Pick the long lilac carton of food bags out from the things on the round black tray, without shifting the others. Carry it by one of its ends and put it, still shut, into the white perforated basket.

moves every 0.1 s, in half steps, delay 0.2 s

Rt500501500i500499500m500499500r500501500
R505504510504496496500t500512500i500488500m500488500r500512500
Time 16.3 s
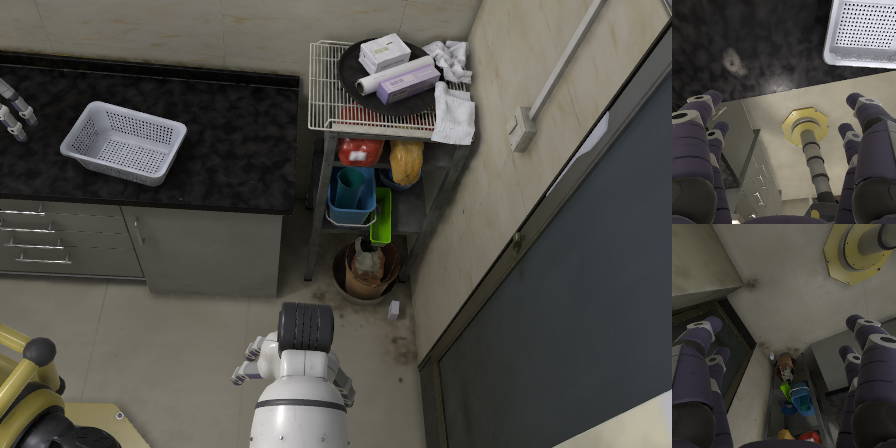C557 R516806339500600500408500539202t529383735i529616735m471616735r471384735e507742223 L300813517500600500598500481202t529617735i529383735m471383735r471617735e195749467

R512512525510490490500
R520520540516484482500t500510499i500489499m500489499r500511499
R523526551520480478500t500506499i500490499m500490499r500510499
R529528563523476472500t500505500i500489500m500489500r500511500
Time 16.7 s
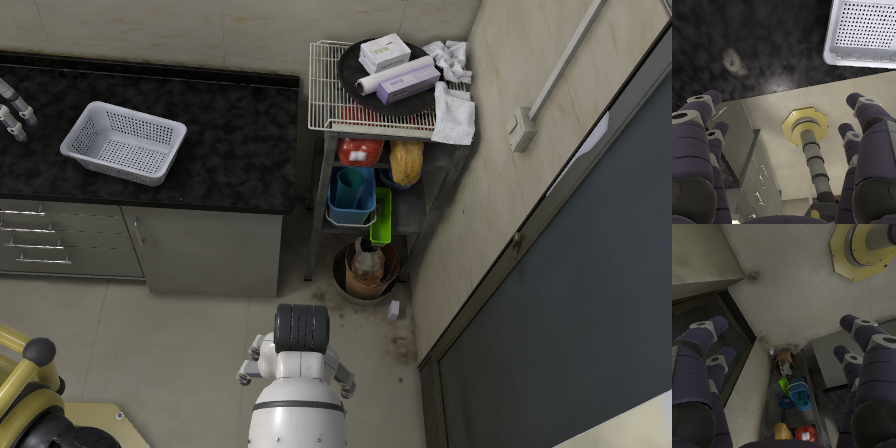C557 R518808343505600504406503534185t529395735i529605735m471605735r471395735e508744223 L300813517500600500598500481202t529617735i529383735m471383735r471617735e195749467

R535530574526474466500t500506500i500488500m500488500r500512500
R539532582527472462500t500508500i500488500m500488500r500512500
R539532585525470461500t500508500i500488500m500488500r500512500
R539528588521470460500t500508500i500488500m500488500r500512500
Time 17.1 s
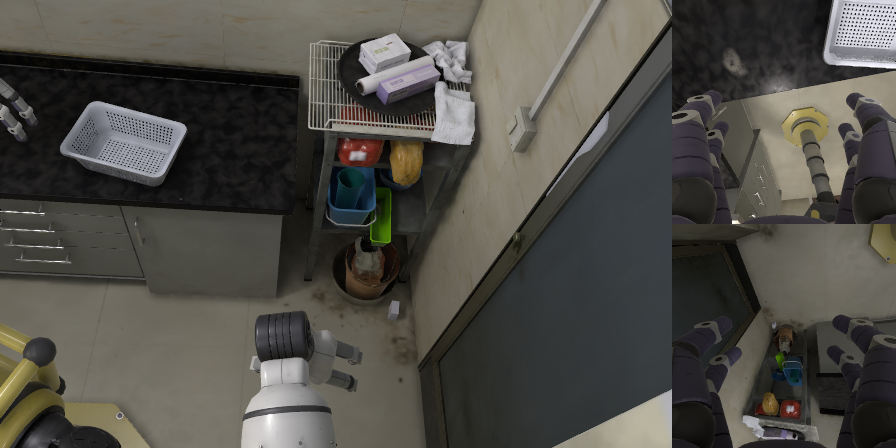C557 R527815360526593525404522516160t529404734i529590734m471590734r471410734e513754223 L300813517500600500598500481202t529617735i529383735m471383735r471617735e195749467

R539524590520472458500t500508500i500488500m500488500r500512500e526536513
R538518592518472460500t500509500i500488500m500488500r500512500e531538523
R538514592515472460500t500510500i500488500m500488500r500512500
R536510596512474457500t500510500i500488500m500488500r500512500
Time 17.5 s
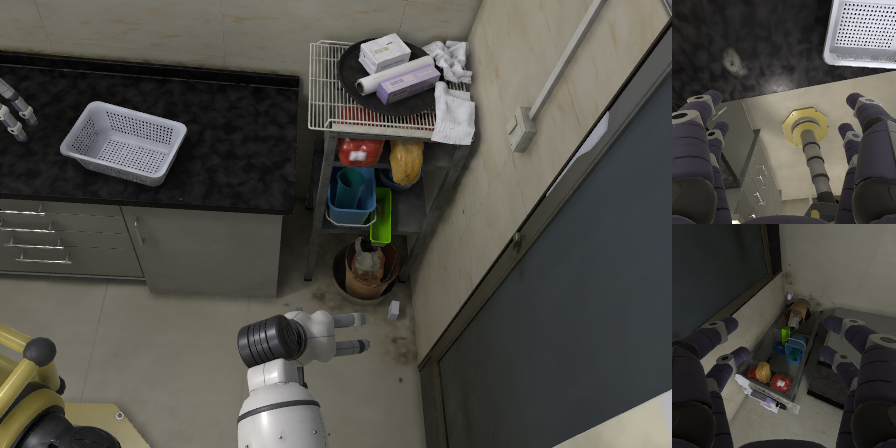C557 R537820380543579543412548500135t529415734i529575734m471575734r471425734e520762228 L300813517500600500598500481202t529617735i529383735m471383735r471617735e195749467

R535508598510476457500t500510500i500488500m500488500r500512500
R532502595507478460500t500510500i500488500m500488500r500512500
R529494587506482464500t500510500i500488500m500488500r500512500
R524492583504484466500t500512500i500488500m500488500r500512500
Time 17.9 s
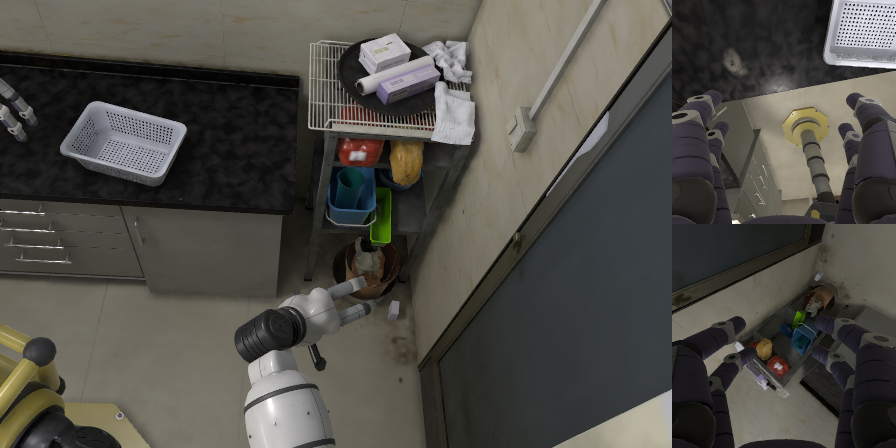C557 R544821399554564555429569489111t529426734i529562734m471562734r471438734e529771238 L300813517500600500598500481202t529617735i529383735m471383735r471617735e195749467

R521490571503488470500t500512500i500488500m500488500r500512500
R519488559503492476500t500512500i500495500m500495500r500505500
R516484556502492477500t500512500i500495500m500495500r500505500e519596562
R517482564499490475500t500512500e514592576
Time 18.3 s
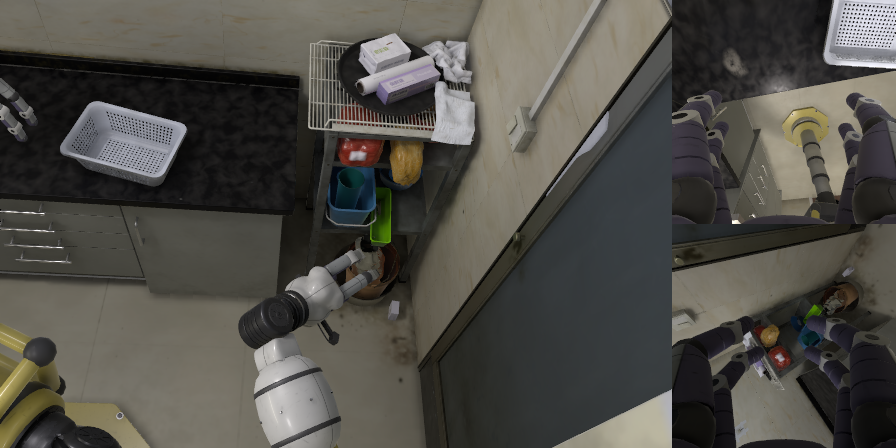C557 R550818417560550563449584482080t529442734i529547735m471547735r471452735e540801256 L300813517500600500598500481202t529617735i529383735m471383735r471617735e195749467

R518478574497490470500t500502500i500494499m500494499r500506499e512592587
R522474583497492470500t500502500i500499500m500499500r500501500e509584596
R520468590497492468500t500505499i500493499m500493499r500507499e505576597
R519462594494490465500t500515497i500483496m500482496r500517496e501560599
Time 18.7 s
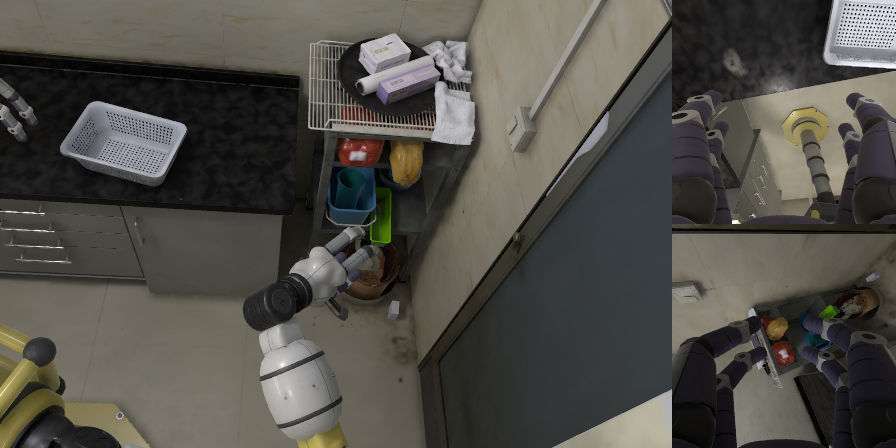C557 R554813433563540566467591476068t529450734i529544734m471544734r471456734e542820274 L300813517500600500598500481202t529617735i529383735m471383735r471617735e195749467

R516462594493490466500t500501500i500499500m500499500r500501500e498546596
R516458597493492466500t500498501i500507501m500507501r500493501e497534595
R516458597492492468500
R515462587493492472500i500506501r500494501
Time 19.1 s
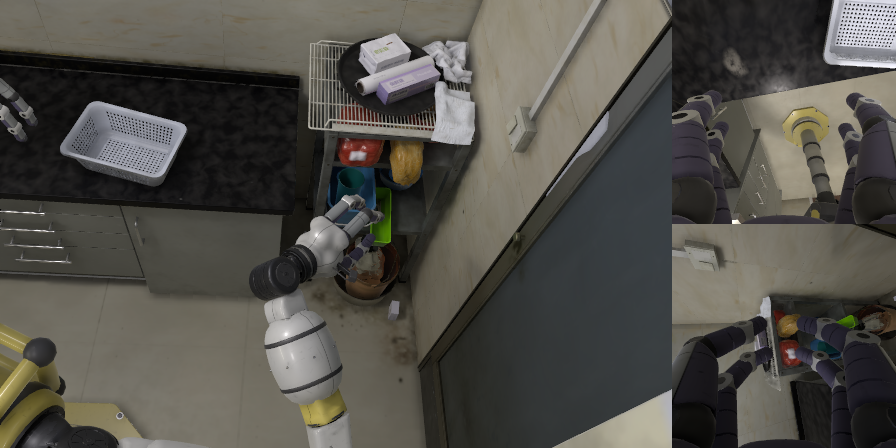C557 R558805451566531569489594469052t529458733i529536733m471535733r471464733e542828291 L300813517500600500598500481202t529617735i529383735m471383735r471617735e195749467

R510470569496494477500e499488551
R506478552497496483500e509456522
R506480544497496486500e513436509
R507482542497494486500e512428508
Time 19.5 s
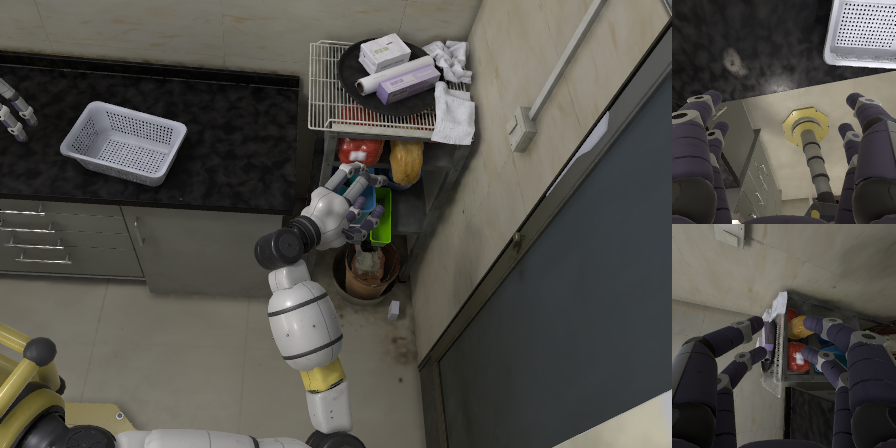C557 R560797469568522570509592462064t529455734i529545734m471544734r471455734e542827311 L300813517500600500598500481202t529617735i529383735m471383735r471617735e195749467

R507484545494494486500e510428510
R507484545492494488500e506430517
R506480546492494488500e504432520
R506482546492494488500e501434523
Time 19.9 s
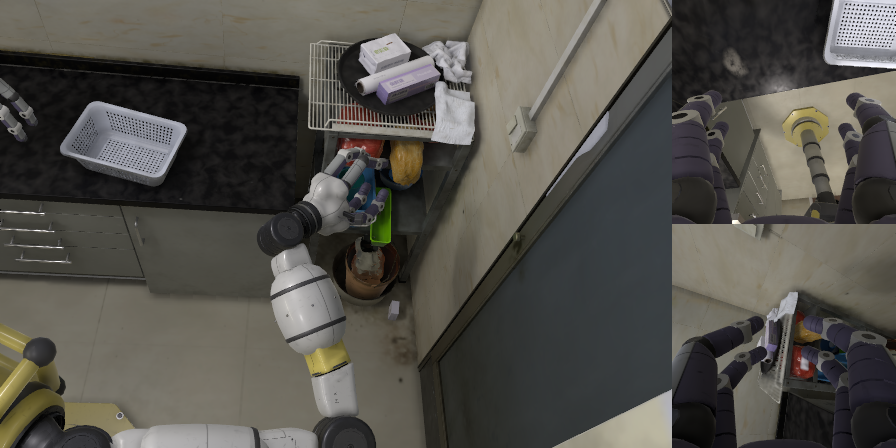C557 R562793480569518570519589458064t529455734i529545734m471545734r471455734e544812315 L300813517500600500598500481202t529617735i529383735m471383735r471617735e195749467

R508482553491496486500e498432528
R507482561490496485500e496430537
R507478566488494483500e489432544
R509484582485494481500e484430556
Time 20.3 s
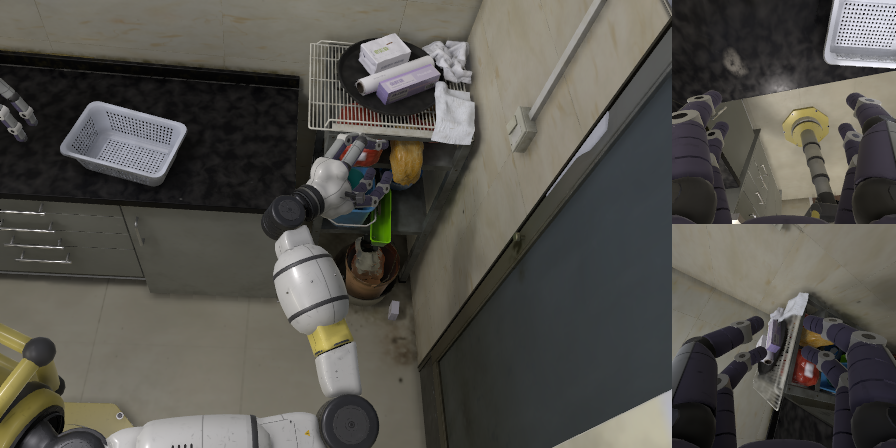C557 R563789490569515571529584454064t529455734i529545734m471545734r471455734e544802320 L300813517500600500598500481202t529617735i529383735m471383735r471617735e195748467

R511478594485494478500e476426570
R508484603482494475500e469436580
R507486604479494475500e464448586
R507494604479496475500e460462588
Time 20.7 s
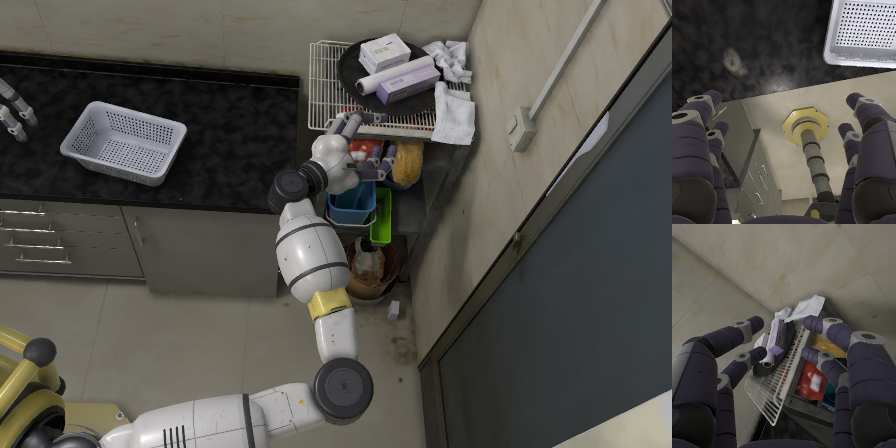C557 R565785508569511571543573447064t529455734i529545734m471545734r471455734e540787333 L300813517500600500598500481202t529617735i529383735m471383735r471617735e195749467

R507496604479496475500
R504500605481496477500
R504504605479496478500
R503508603478496477500e440488589
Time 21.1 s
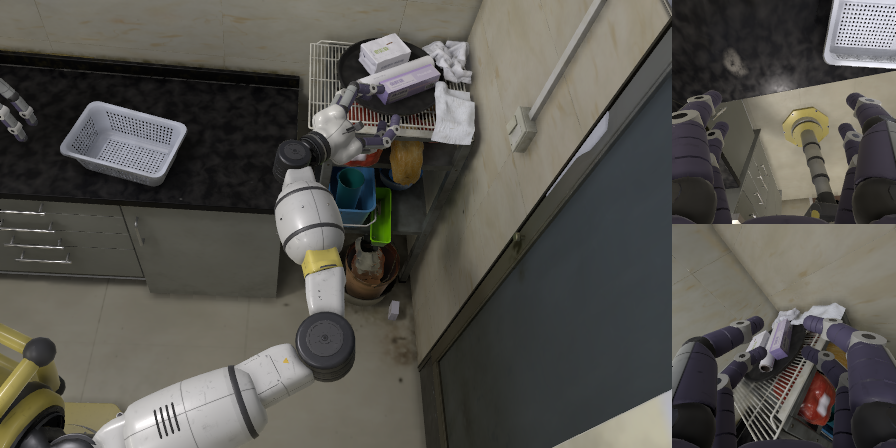C557 R566784534569509571558551437064t529455734i529545734m471545734r471455734e528778358 L300813517500600500598500481202t529617735i529383735m471383735r471617735e195749467

R504508602479496475500e433490590
R502510595482496478500
R502512589482496481500
R501512575485496484500
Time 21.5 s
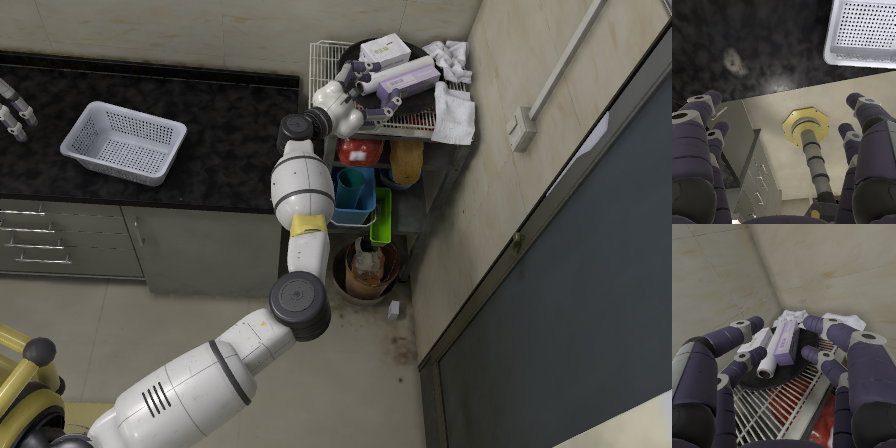C557 R567785554569509571566533432064t529455734i529545734m471545734r471455734e517776373 L300813517500600500598500481202t529617735i529383735m471383735r471617735e195749467

R501510558488498486500e437502562
R502508545491498489500e443492550
R500502533494498492500
R501500517
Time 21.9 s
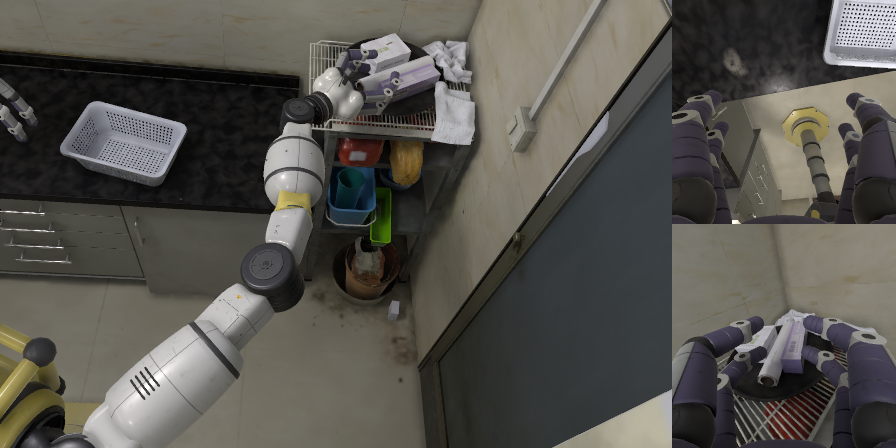C557 R568788571569509572570516431064t529455734i529545734m471545734r471455734e498777393 L300813517500600500598500481202t529617735i529383735m471383735r471617735e195749467

hold
hold
hold
R511510502501498501500t500497500i500503500m500503500r500497500
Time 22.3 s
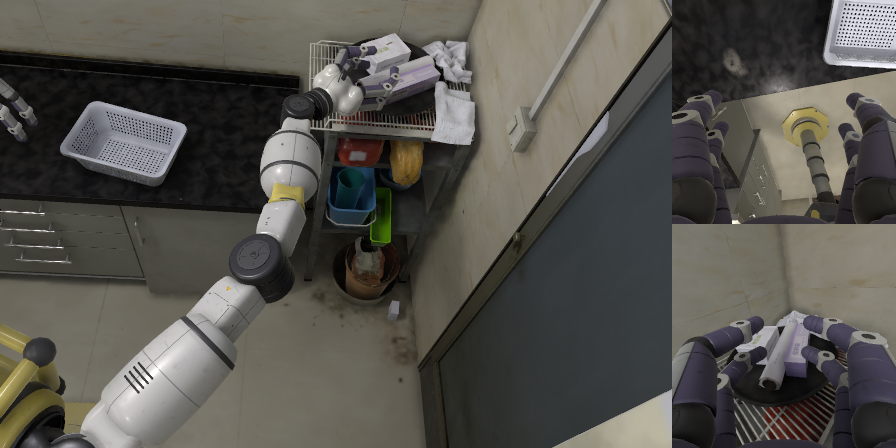C557 R568788573569508572571514431064t529455734i529545734m471545734r471455734e496778395 L300813517500600500598500481202t529617735i529383735m471383735r471617735e195749467

R523522508
R533536511504496501500
R534540513507494501500e493530510
R539542511507494501500e487528518
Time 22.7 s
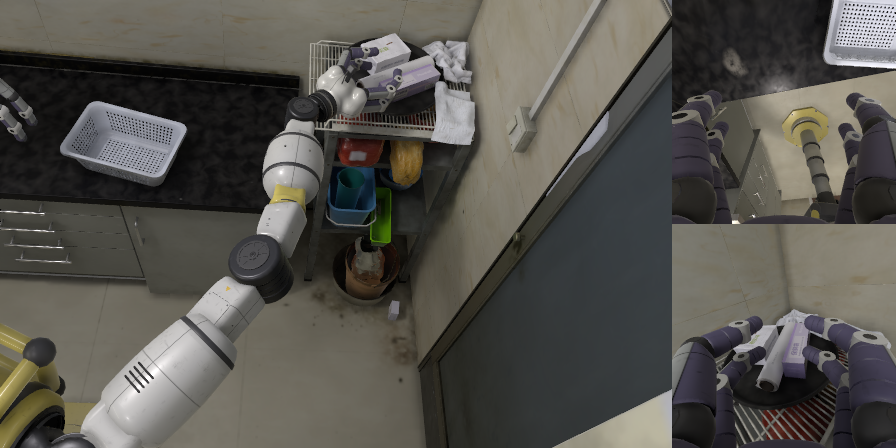C557 R572792574568508573572516432069t529452734i529547734m471547734r471453734e495781397 L300813517500600500598500481202t529617735i529383735m471383735r471617735e195749467

R536538511506494500500e482534519
R527538509504496501500e482538519
R519534509e478534518 Le500498500
R513524507
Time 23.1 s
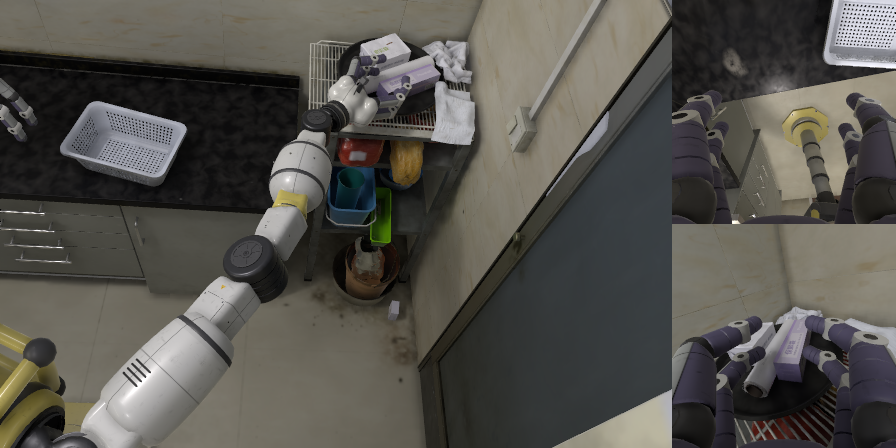C557 R579800577564506576574519436070t529452734i529547734m471547734r471453734e491788400 L300813517500600500598500481202t529617735i529383735m471383735r471617735e195750467

R509514502
R501516501
hold
R500500500
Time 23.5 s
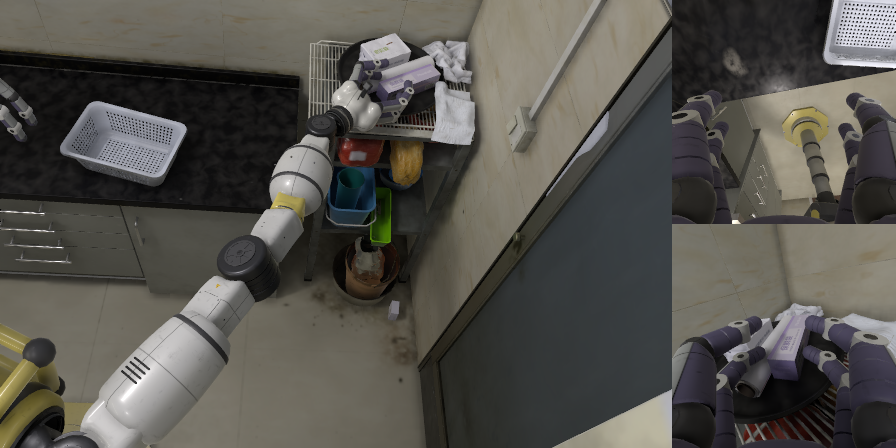C557 R581804578564506576574520436070t529452734i529547734m471547734r471453734e488793403 L300813517500600500598500481202t529617735i529383735m471383735r471617735e195749467

hold
hold
hold
hold
hold
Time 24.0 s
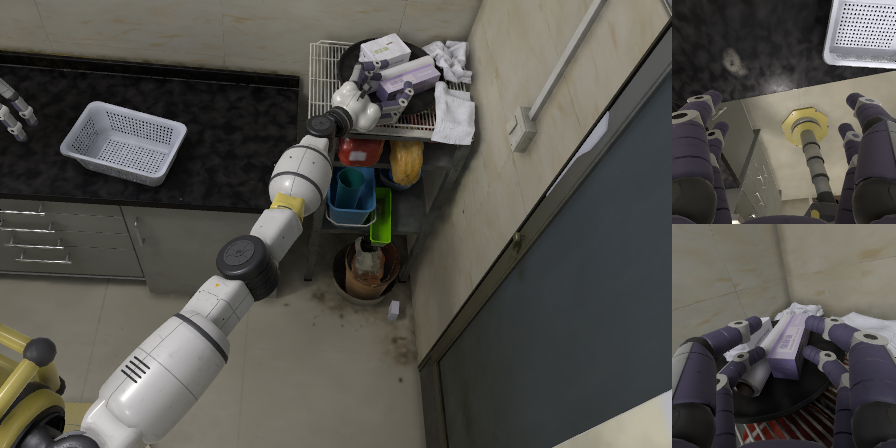C557 R581804578564505576574520436070t529452734i529547734m471547734r471452734e487793403 L300813517500600500598500481202t529617735i529383735m471383735r471617735e195749467

hold
R503502500t500504500i500496500m500496500r500504500
Rt500511500i500488500m500489500r500512500
R503502503t500511500m500489500
R503502503t500511500i500488500m500489500r500512500e489500509
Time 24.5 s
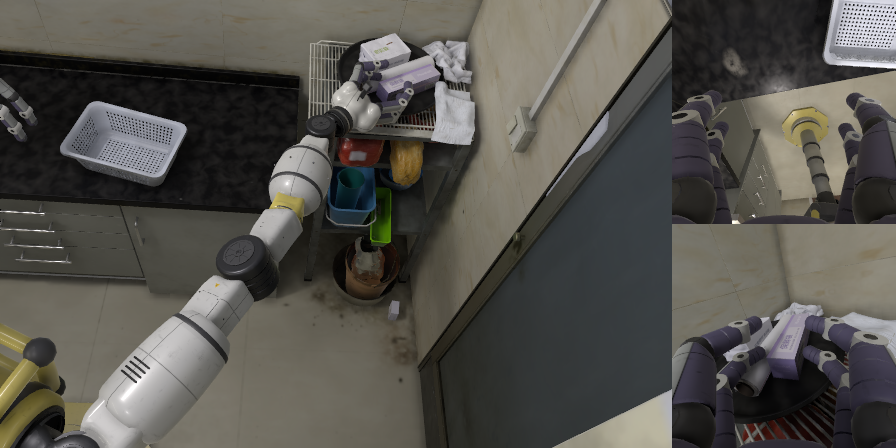C557 R581804578564505576574520436069t529453734i529547734m471547734r471453734e487793403 L300813517500600500598500481202t529617735i529383735m471383735r471617735e195749467

Rt500501500i500499500m500498500r500502500e494494503
R499500499t500503499i500495499m500492498r500508498
Rt500506498i500490497m500485496r500515496
R501500501t500510497i500486496m500482495r500518495
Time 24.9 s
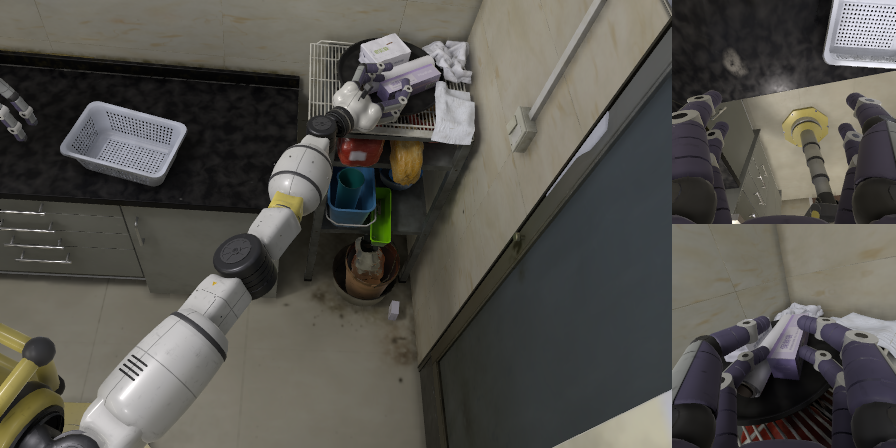C557 R582804578564505576574520436043t529466734i529534734m471540735r471461735e485793404 L300813517500600500598500481202t529617735i529383735m471383735r471617735e195748467

R507494498497496503500
R515486492496492507500r500517496
R523478484493486510500t500502500i500498500m500482496r500518496
R526472481491482513500
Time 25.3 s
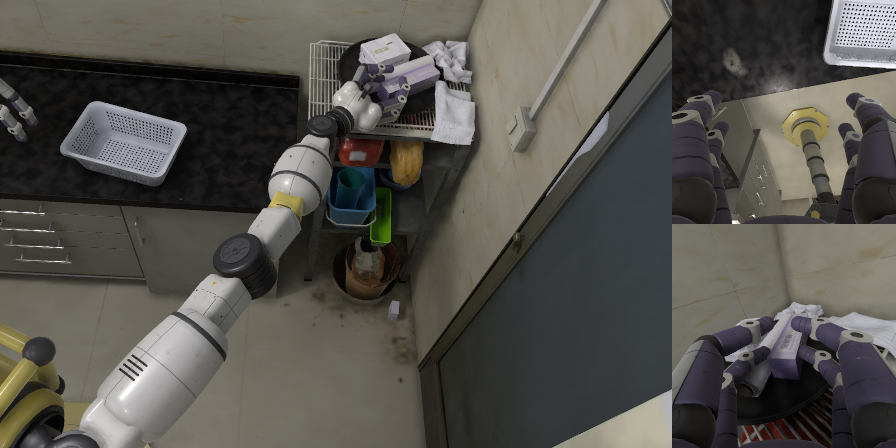C557 R582804578563507577575520437023t529474731i529522731m471539735r471462735e488791403 L300813517500600500598500481202t529617735i529383735m471383735r471617735e195748467

R523474478492480512500i500499500
R516482480495482509500
R512488478495484506500m500481495
R493490478497488503500
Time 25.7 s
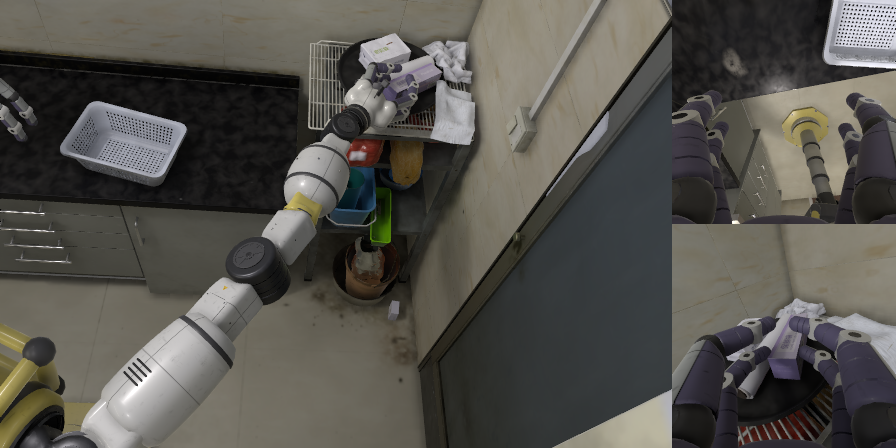C557 R587800575553516583580523445020t529475732i529521731m471539735r471463735e497784395 L300813517500600500598500481202t529617735i529383735m471383735r471617735e195748467

R476494475
R468498473499496501500
R466502474e543472450
R459502470
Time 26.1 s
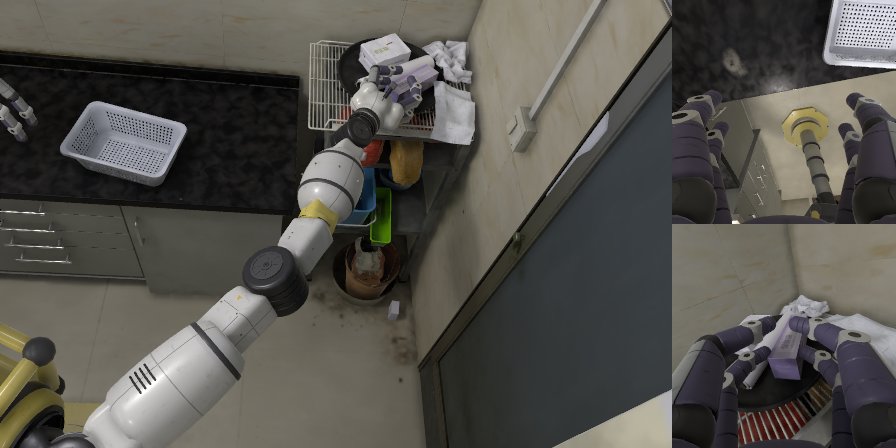C557 R585798571548517586583523449020t529475732i529520731m471539735r471463735e505780388 L300813517500600500598500481202t529617735i529383735m471383735r471617735e195748467

R439502460
R440498461
R462502476503496500500
R487508493504496498500
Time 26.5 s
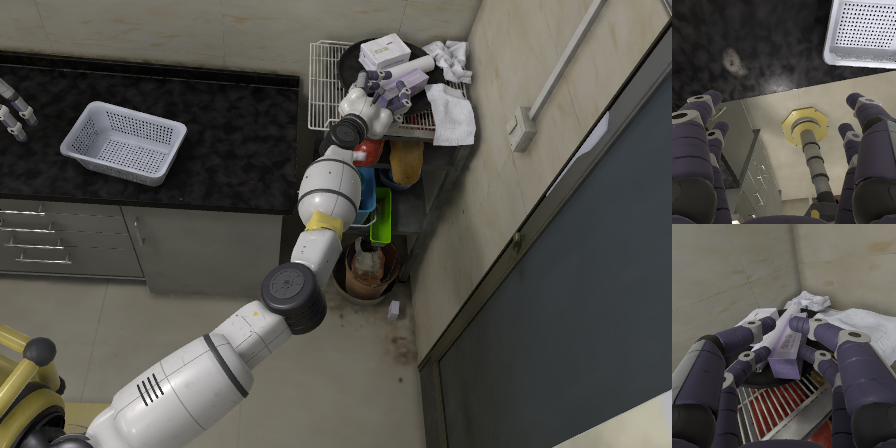C557 R574799563547518586583523449020t529475732i529520731m471539735r471463735e518775373 L300813517500600500598500481202t529617735i529383735m471383735r471617735e195749467

hold
hold
R501500501
hold
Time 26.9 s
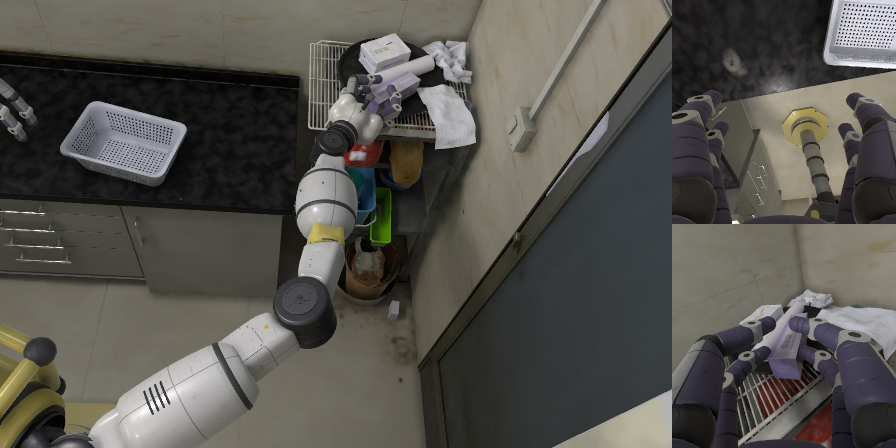C557 R571799561547516587584523451020t529475732i529520731m471539735r471463735e520777371 L300813517500600500598500481202t529617735i529383735m471383735r471617735e195749467

hold
hold
hold
hold
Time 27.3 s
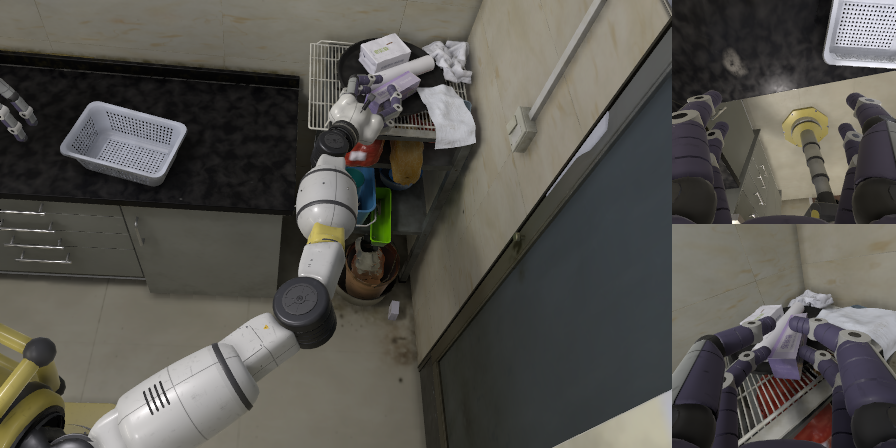C557 R571799561546516587584523451020t529475732i529520731m471539735r471463735e520777371 L300813517500600500598500481202t529617735i529383735m471383735r471617735e195749467

hold
hold
hold
hold
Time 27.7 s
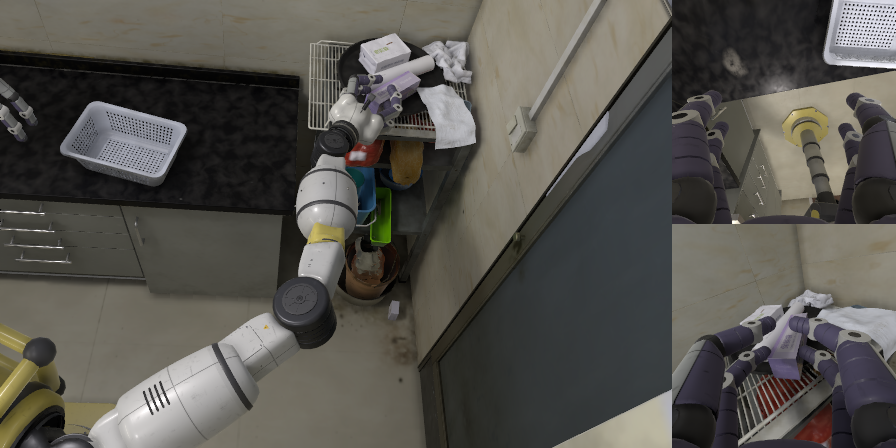C557 R571799561546516587584523451020t529475732i529520731m471539735r471463735e520777371 L300813517500600500598500481202t529617735i529383735m471383735r471617735e195749467

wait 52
Rt500498501i500502501m500483496r500514496
Rt500491502i500511503m500492498r500505498
Rt500483503i500521504m500502499r500495499
Rt500482502i500522503m500506499r500492499
Rm500506499r500493499
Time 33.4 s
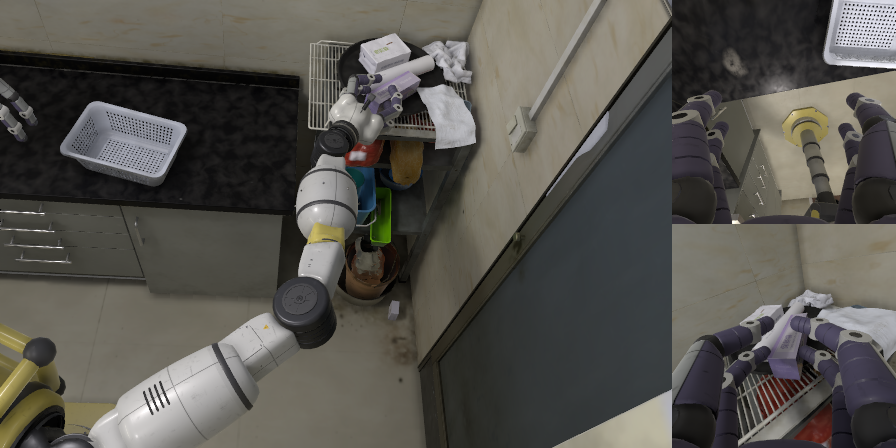C557 R571799561546516587584523451031t529470733i529526732m471539735r471462735e519777371 L300813517500600500598500481202t529617735i529383735m471383735r471617735e195749467

Rt500495500m500505500r500495500
Rm500502500r500498500
hold
R499504501499502499500r500501500
